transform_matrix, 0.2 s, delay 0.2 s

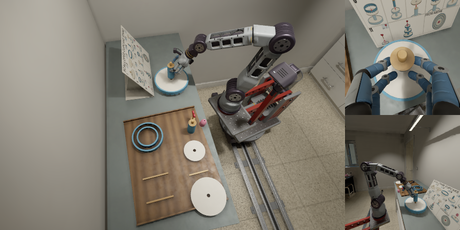R 664 -246 148, 49 -31 -82, -52 -85 1, 40, tips 18 -28 147, 18 28 147, -18 20 145, -18 -20 146. Base. Camera 1014 509 1001, -20 -46 -87, -91 42 -1
matrix: 0.700 -0.523 0.486 0.664 -0.425 -0.852 -0.306 -0.246 0.574 0.007 -0.819 0.148; gripper: 0.040; thumb: 0.018 -0.028 0.147; index: 0.018 0.028 0.147; middle: -0.018 0.020 0.145; ring: -0.018 -0.020 0.146
base: 0.000 0.000 0.000

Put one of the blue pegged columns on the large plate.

matrix: 0.696 -0.527 0.487 0.664 -0.425 -0.850 -0.311 -0.246 0.578 0.010 -0.816 0.144; gripper: 0.025; thumb: 0.018 -0.023 0.146; index: 0.018 0.021 0.146; middle: -0.018 0.021 0.146; ring: -0.018 -0.020 0.145
